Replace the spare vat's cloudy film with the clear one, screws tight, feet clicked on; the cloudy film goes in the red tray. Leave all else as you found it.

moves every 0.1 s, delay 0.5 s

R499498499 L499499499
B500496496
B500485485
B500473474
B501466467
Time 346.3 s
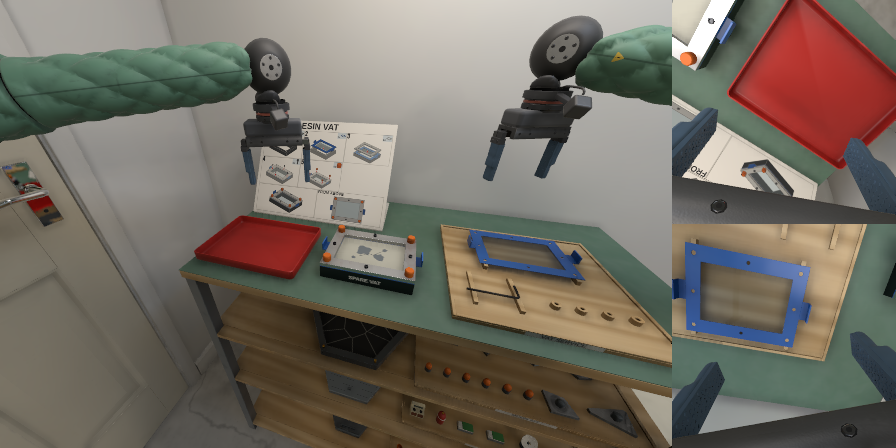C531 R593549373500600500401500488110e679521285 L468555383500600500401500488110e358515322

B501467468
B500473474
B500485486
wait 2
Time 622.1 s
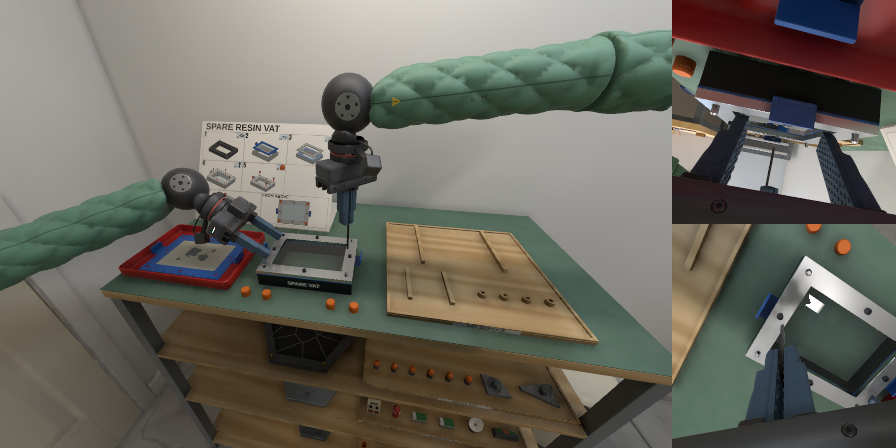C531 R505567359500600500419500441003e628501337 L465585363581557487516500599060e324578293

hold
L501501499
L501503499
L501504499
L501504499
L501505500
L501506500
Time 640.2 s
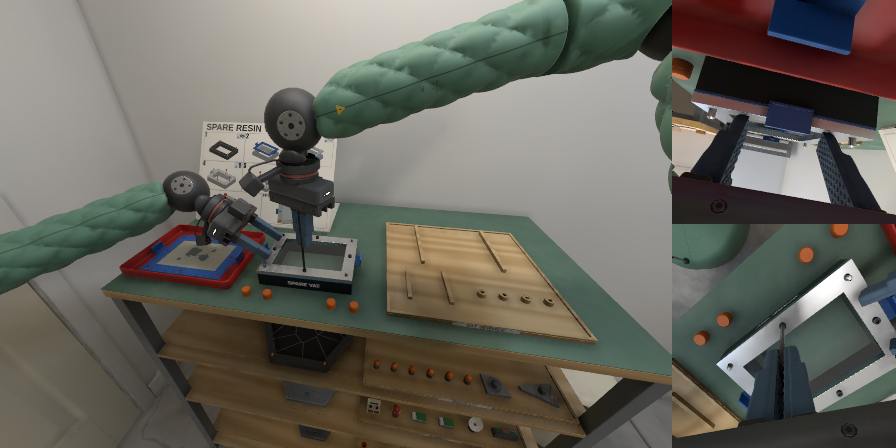C531 R485572347500600499419500558003e606483339 L465586364582556487516500599060e325579293

R501501499500514501500
R501501499501510501500
R501501499500506500500
R501501499500503500500
hold
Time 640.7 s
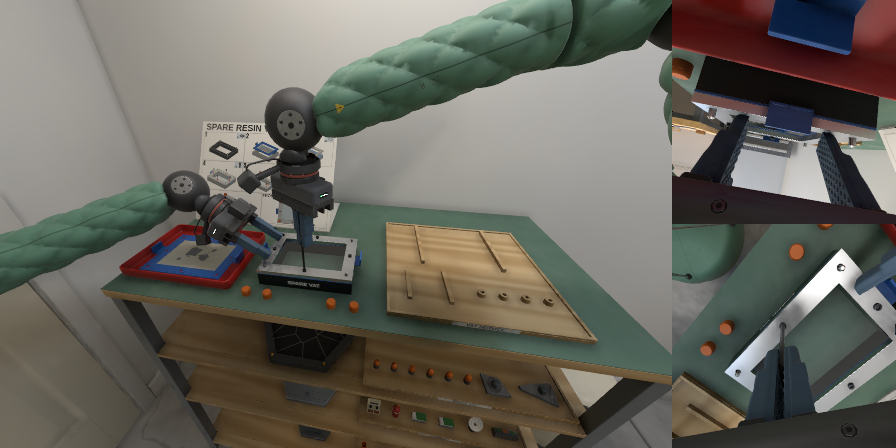C531 R485572347500600499431501572003e605480337 L465586364582556487516500599060e325579293

hold
R500501500500495501500e498503504
R500500500500490501500
R500495500500492500500
R501490501500495500500
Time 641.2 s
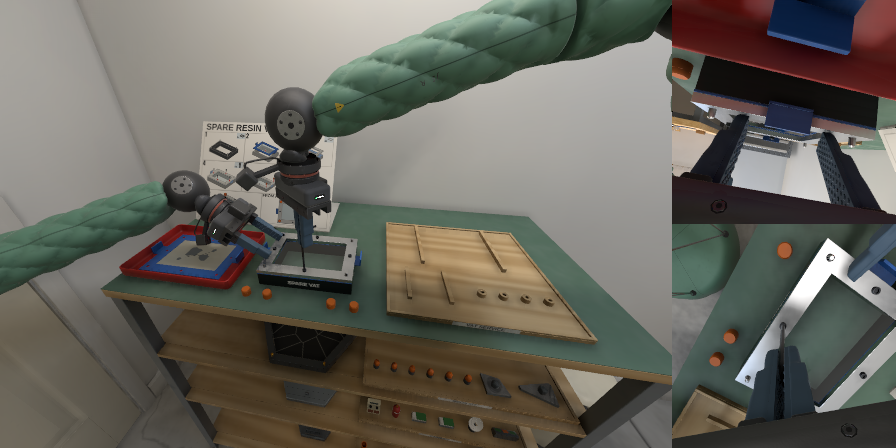C531 R485572347500600499440501580003e605478336 L465586364582556487516500599060e325579293

R501485507501487501500
R502484515501475501500e506515510 L502506498
R503490525500464500500e504524517
R503493532500458500500e503529520
R503496535500455500500e501532521
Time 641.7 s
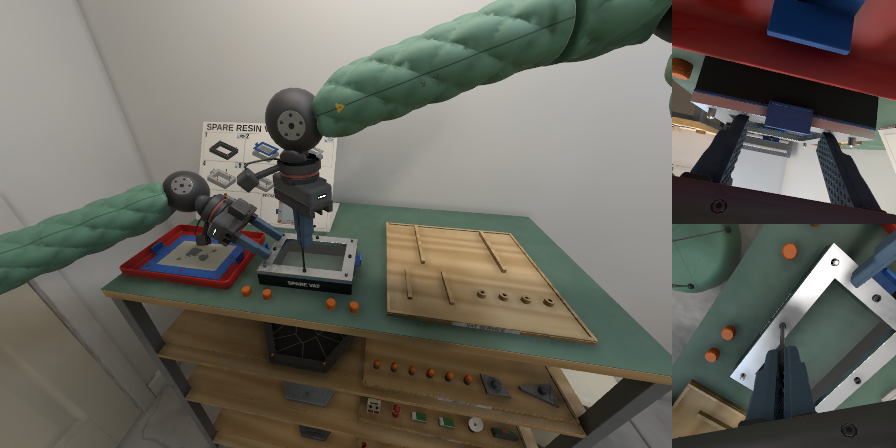C531 R485571347500600499432501574003e605479336 L465586364582556487516500599060e325579293

R502497535500455500500e499530520 L502507499
R502499534500456500500e498529519
R503500533501457500500e497528518
R502504527501463500500e497525515
R502507520500470500500e496521513
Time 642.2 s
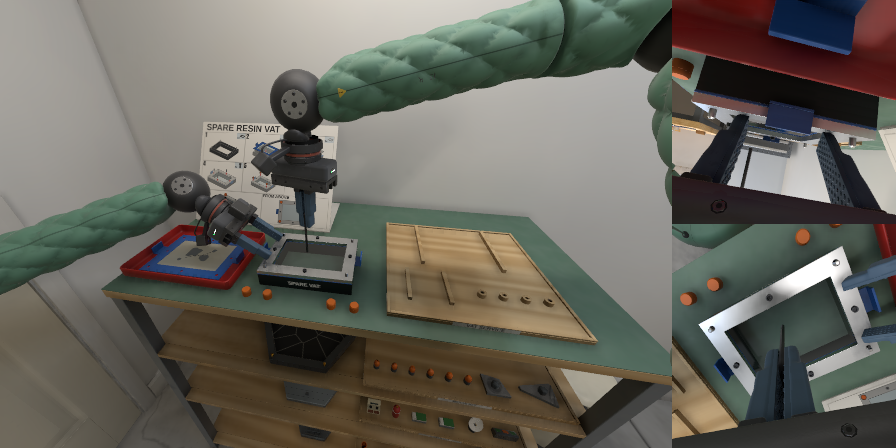C531 R485566359500600499403500524003e609491343 L465586364582556487516500599060e325579293

R502505510500483500500
R501501503
hold
hold
hold
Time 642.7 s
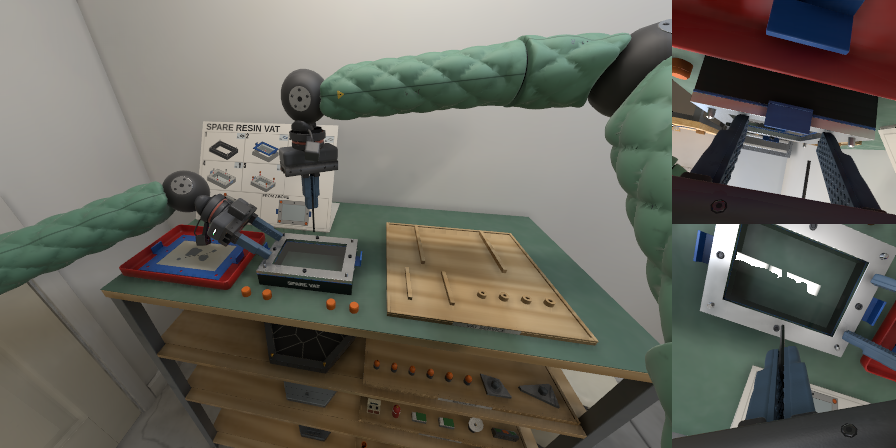C531 R486566376501600499414500449003e609503350 L465586364582556487516500599060e325579293

hold
R502499499
hold
hold
hold
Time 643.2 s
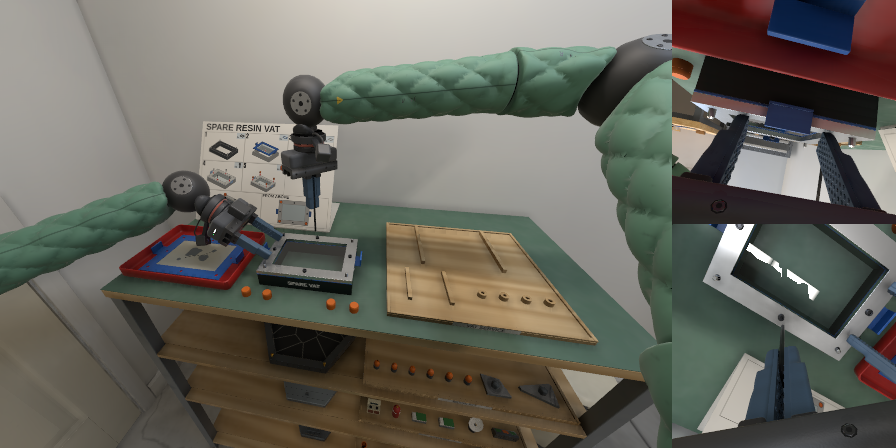C531 R486568378501600499419500441003e609504351 L465586364582556487516500599060e325579293

R503504497
R504508495
R504508497
R502505499
R501502499
hold
R501500499
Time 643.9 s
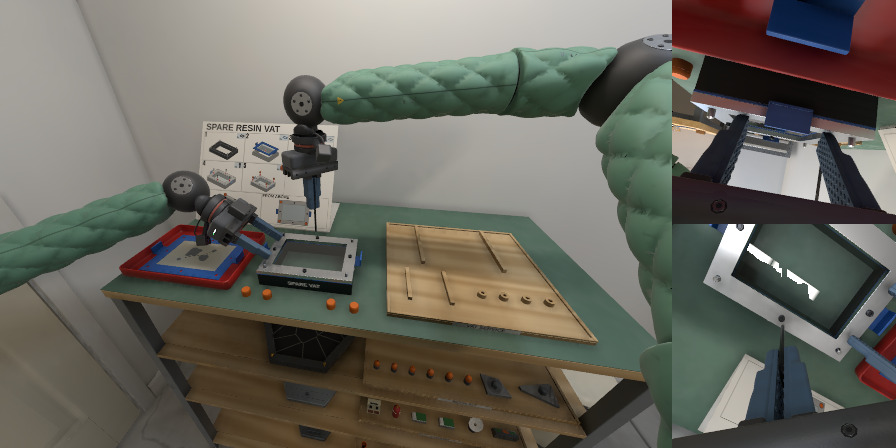C531 R487569377501600499419500441003e610505351 L465586364582556487516500599060e325579293

R501500500
R500500500
hold
R500500498
hold
R502500498
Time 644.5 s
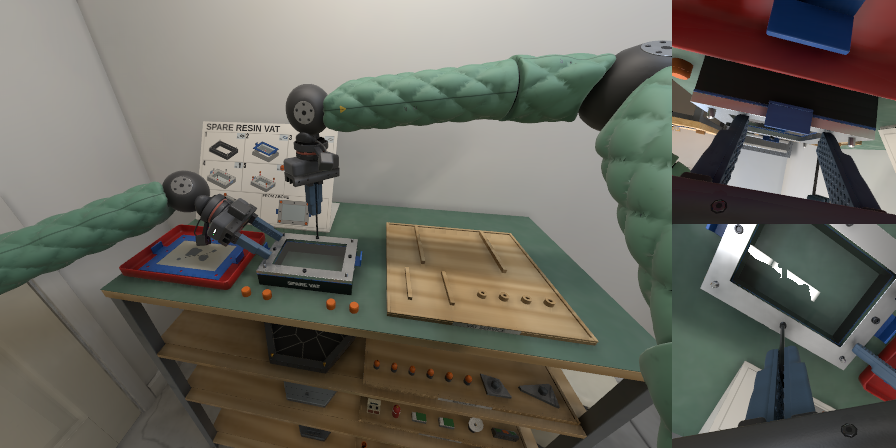C531 R487571377501600499419500441003e610506351 L465586364582556487516500599060e325579293

R503500498
R503500499
R503500500
R502500501
R501500501 L502506499
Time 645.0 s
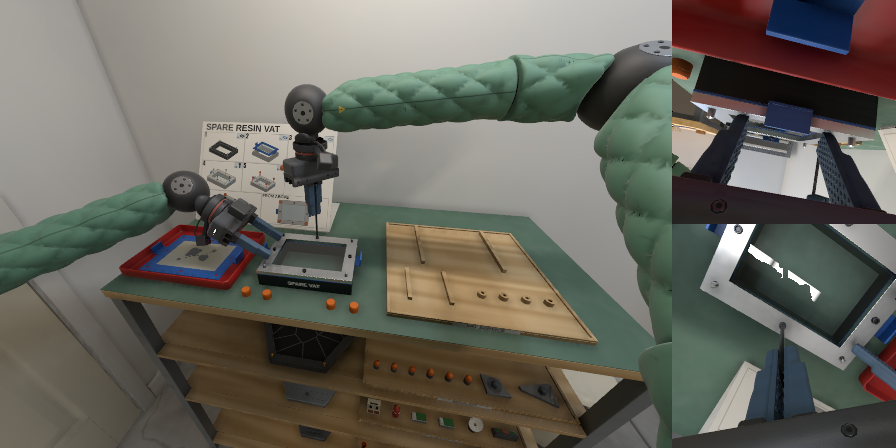C531 R487571377501600499419501441003e610506351 L465586364582556487516500599060e325579293

R500500500
R500500499501501499500
R501501499501511500500e496497500
R502502500501522500500
R503502500500527500500 L502507498
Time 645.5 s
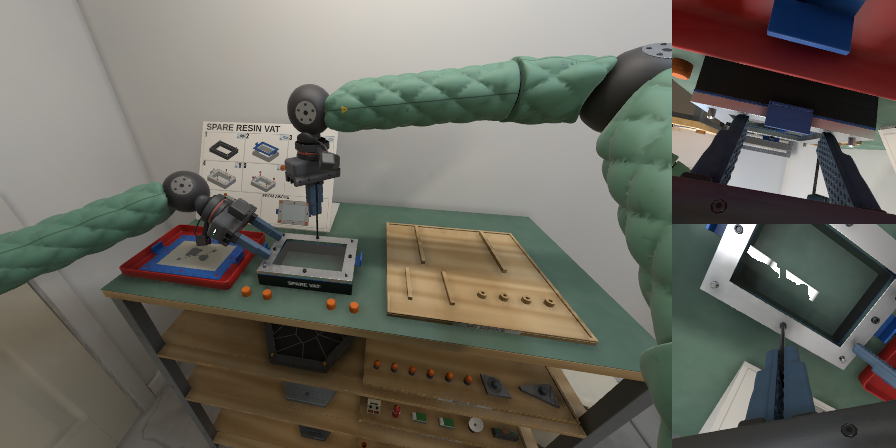C531 R488571377500600498419499442003e610507351 L465586364582556487516500599060e325579293

R503502500500528500500e498494498
R503502500500528500500
R503502499501528500500
R503502499501528500500e497493497
R503502499500528500500
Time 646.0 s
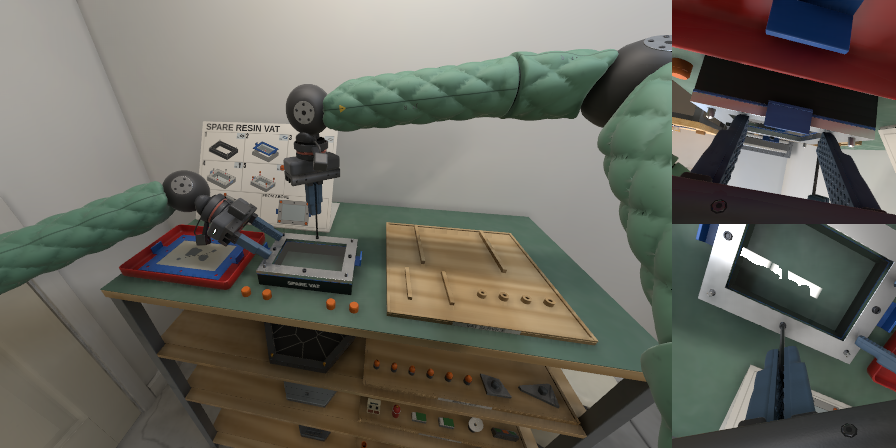C531 R488571377501600499408500460003e610504350 L465586364582556487516500599060e325579293

R503502499500528500500e496492497
R503500499500528500500
R503500499500528500500 L502506499
R503500499500525500500e496492497
R502500499500516500500
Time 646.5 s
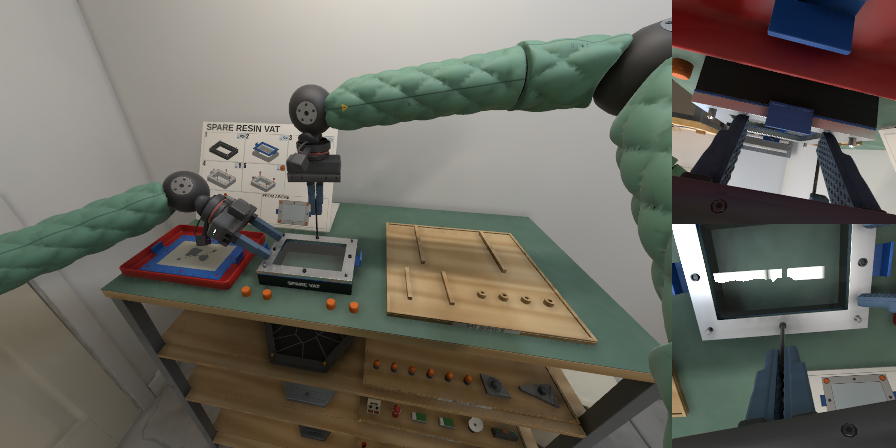C531 R488571377500600499401500512003e610498347 L465586364582556487516500599060e324579293

hold
L502507499
hold
R501500499500502500500
R502500499500510500500 L502507498
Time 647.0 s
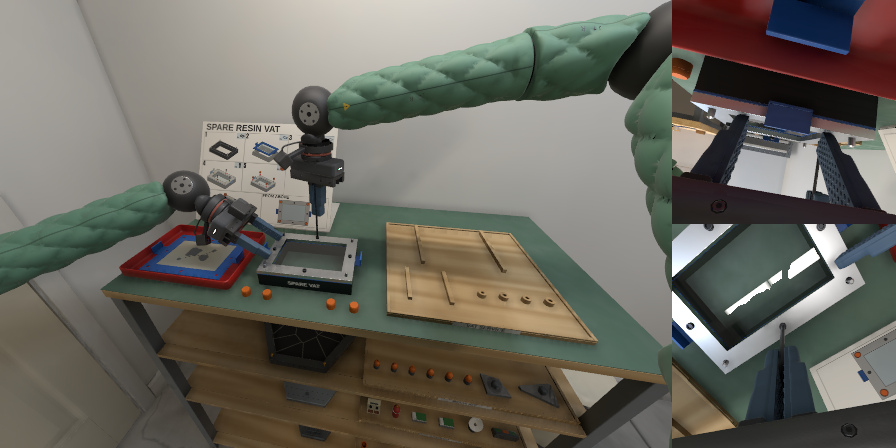C531 R489572377499600499418500557003e609493344 L465586364582556487516500599060e325579293

R502500499500519500500
R502500498500524500500
R502500498501525500500e494491496
R502500498500525500500
R502500498500525500500
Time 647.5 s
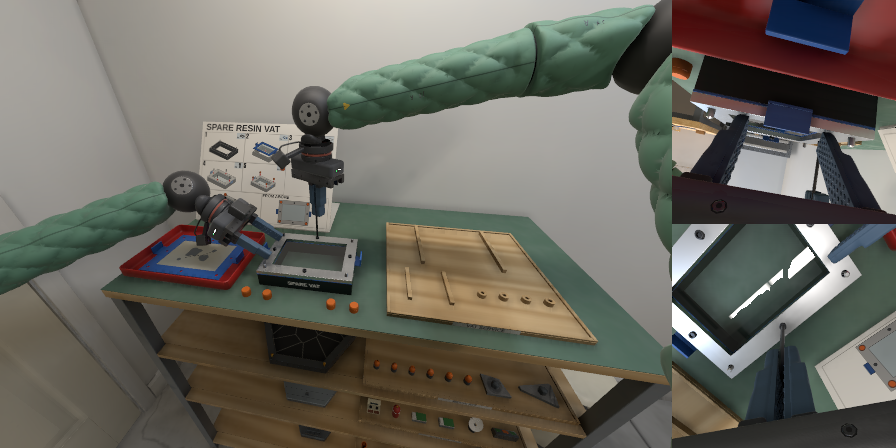C531 R489572377499600499423500563003e609492344 L465586364582556487516500599060e325579293

R502500498500524500500e492490496
R502500498500524500500
R502500498501525500500
R501500498501525499500
R501500498500525499500e490489496
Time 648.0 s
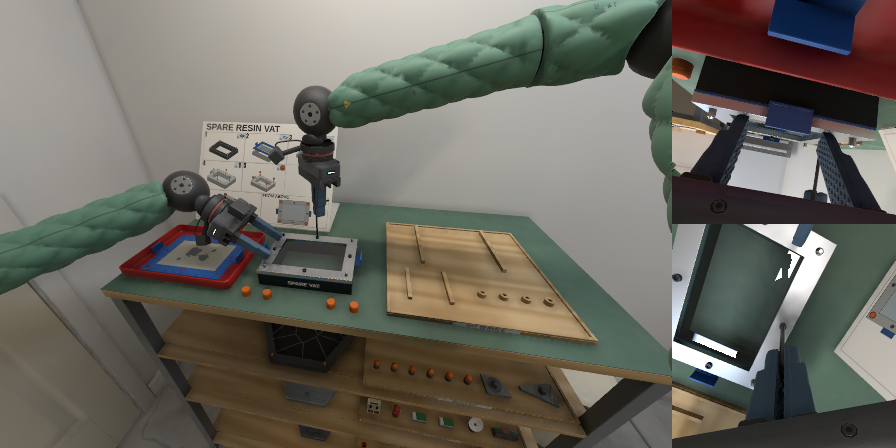C531 R490572376499600499458500591003e608487341 L465586364582556487516500599060e325579293

R501500498500525500500
R501500498501525500500
R501500498501525500500
R501500498500520500500e489490497
R501500499500515500500
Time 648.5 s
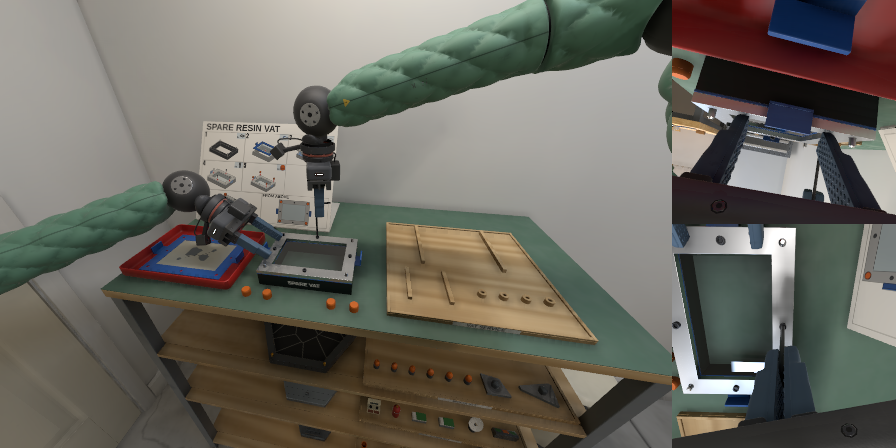C531 R490572375499600500501500600003e605480337 L465586364582556487516500599060e325579293

R501500499501508499500
hold
hold
R502500500500496500500 L502507499
R502499500500491500500
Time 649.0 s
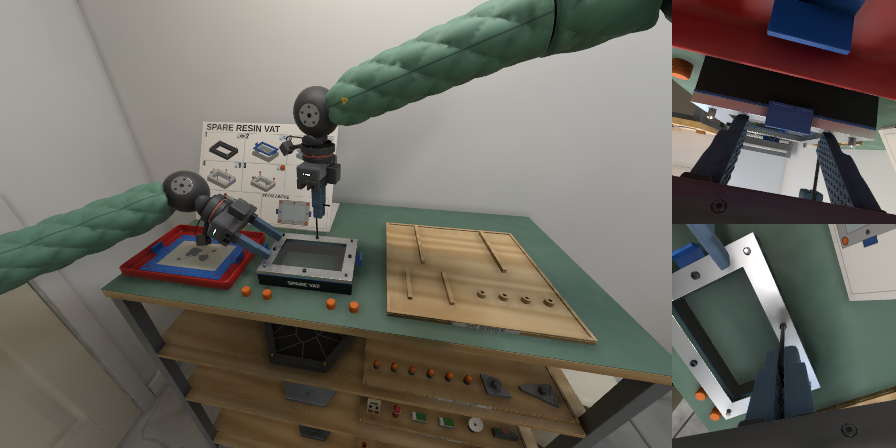C531 R490572375498600500537501593003e603475333 L465586364582556487516500599060e325579293

R502495500500493500500
R502489499501495500500 L502506499
R506484496502487505500 L502501498
R512481492504475510500e539520497 L504494497500500502460
R520487487506466515500e556533496 L514479496501500504500
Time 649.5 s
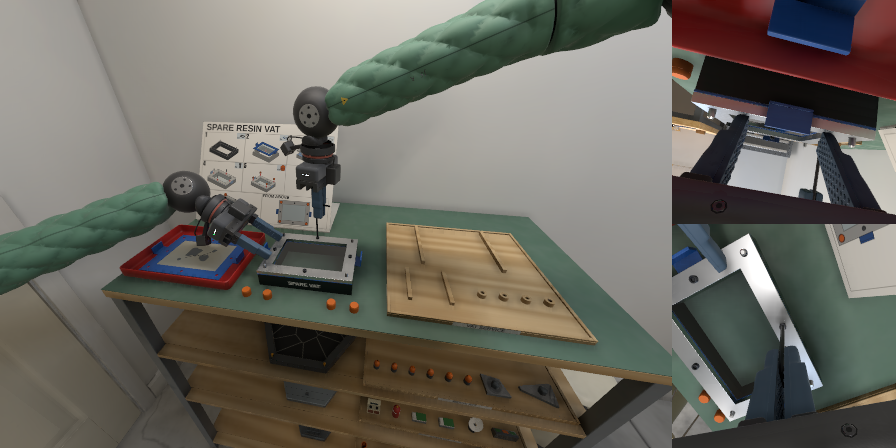C531 R490572375499600500533500594003e603476334 L465586364582556487516500599060e325579293

R524491484509460517500e565545494 L524466494501500506500
R526493483512458518500e567552491 L539466492501500507500e522476535
R525495483515459517500e562555488 L549474492501500506500e529476542
R524495483518461516500e558555484 L553478491501500506500e534476544
R524495483521461516500e555556479 L551479490501500506500e537476543
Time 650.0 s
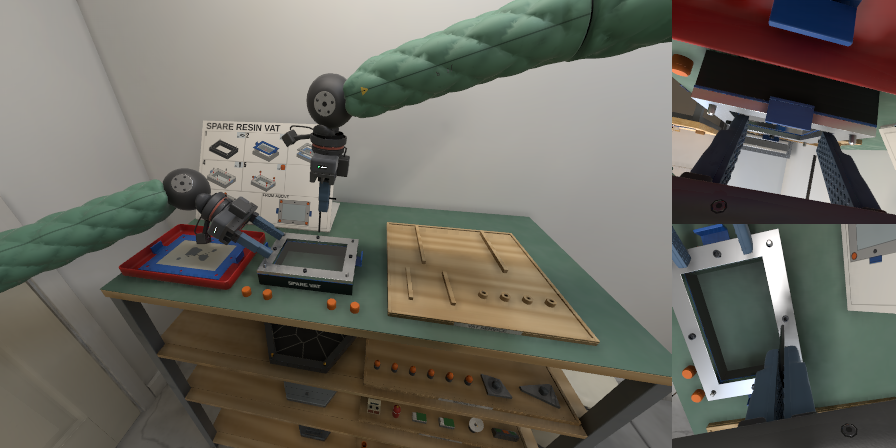C531 R495566372485599503499497600003e620483330 L468582363581558487516500599041e326577295

R525494483523463516500e552556474 L546481491501500506500e535477537
R524494483525466515500e546554471 L539484492501500505500e532480530
R520495485524472512500e536545473 L530487494501500503500e525485523
R515496488520478510500e525536478 L520491496501500502500
R507497493511487505500 L509494497
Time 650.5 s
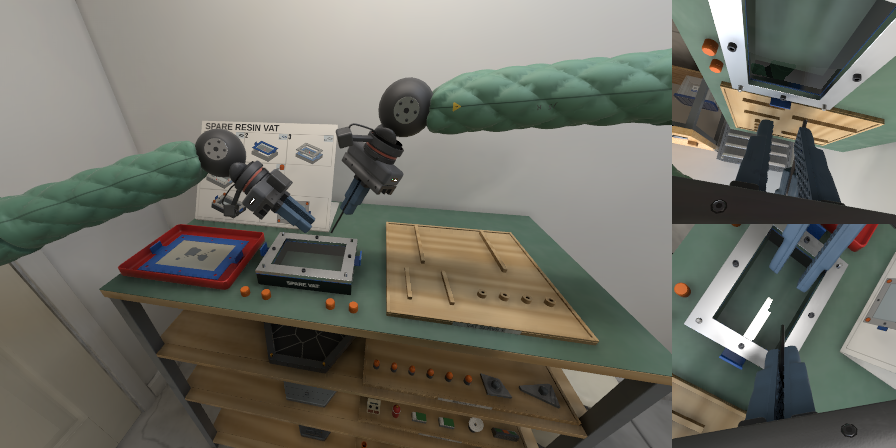C531 R508563363451587508437458565003e654511320 L492568358573567488516500599020e341562316

hold
R498499499500500500500
R499499499
hold
hold
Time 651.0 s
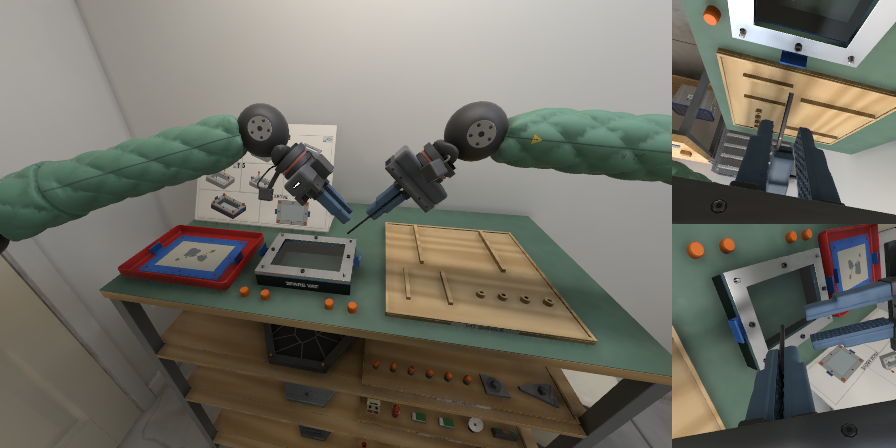C531 R517561356430571510430429511003e672532306 L507562356568572489516500599020e351553327

R498498499
L499499498
hold
R499499498
hold
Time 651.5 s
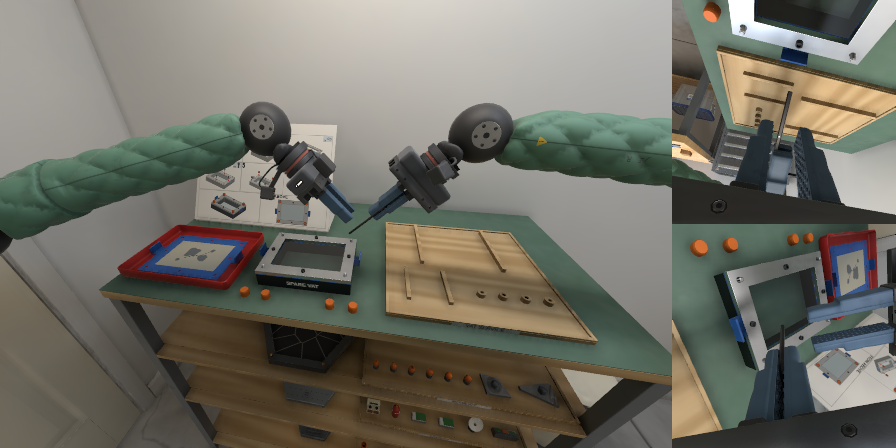C531 R518561356430571510430429511003e672532305 L507562356569572489516500599020e352552327

hold
L507505498500499499500
L514510496499499498500
L514511496
L509508498
